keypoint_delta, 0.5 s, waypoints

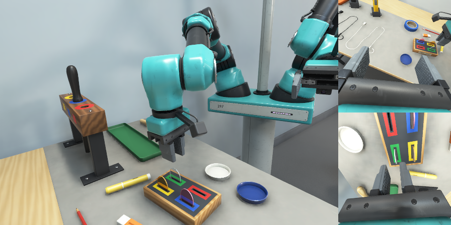R -7 256 459, 6 100 5, -69 8 -72, 22. L 334 130 466, -58 36 -73, -78 0 62, 94. Camera 366, -2 32 95, 100 7 0

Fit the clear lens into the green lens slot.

R498455498538496540462505463 L500500500
